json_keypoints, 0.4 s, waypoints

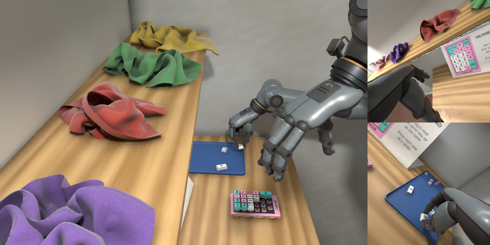R 307 -564 56, -1 -1 -100, 94 -34 0, 3, tips 17 32 124, 25 59 126, 6 44 72, -13 40 64. L 500 -1 393, 0 0 -100, -100 0 0, 96, tips 17 13 122, 29 -106 123, 6 -107 125, -18 -107 121. Camera 825 399 715, -27 -84 -47, -95 32 -3
{"right": {"points": [307.6, -562.7, 176.4, 296.0, -560.2, 56.5, 317.5, -567.9, 56.4], "thumb": [16.6, 32.1, 124.0], "index": [24.6, 59.1, 125.5], "middle": [5.6, 43.7, 72.0], "ring": [-13.2, 40.2, 64.3]}, "left": {"points": [499.7, -0.7, 513.0, 441.6, -0.6, 393.1, 557.6, -0.6, 393.0], "thumb": [16.8, 12.6, 122.0], "index": [29.1, -106.0, 123.5], "middle": [5.6, -106.9, 124.6], "ring": [-18.0, -107.0, 121.0]}}

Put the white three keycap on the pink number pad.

{"right": {"points": [343.1, -432.0, 185.0, 327.9, -438.0, 65.7, 347.3, -433.3, 64.7], "thumb": [16.7, 35.4, 123.9], "index": [23.9, 56.0, 125.4], "middle": [5.6, 43.6, 72.4], "ring": [-13.1, 40.2, 64.2]}, "left": {"points": [499.8, -0.3, 513.0, 441.7, -0.4, 393.0, 557.7, -0.2, 393.0]}}
